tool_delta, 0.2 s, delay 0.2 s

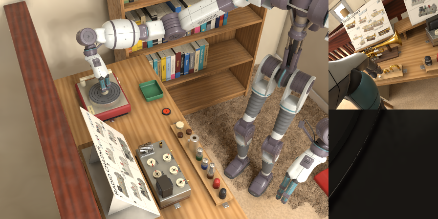R -305 1266 1271, -2 100 0, 41 1 -91, 14, tips 20 40 153, 34 74 155, 9 73 153. L 463 1193 680, 0 100 0, 68 0 73, 119, tips 21 14 152, 30 -130 154, 6 -130 154. Base. Camera 1404, 0 75 66, 100 0 0

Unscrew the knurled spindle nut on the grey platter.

R501500502499502431486t503517496i498491497m500497499 L500499500500500500500m500500500 B500500500
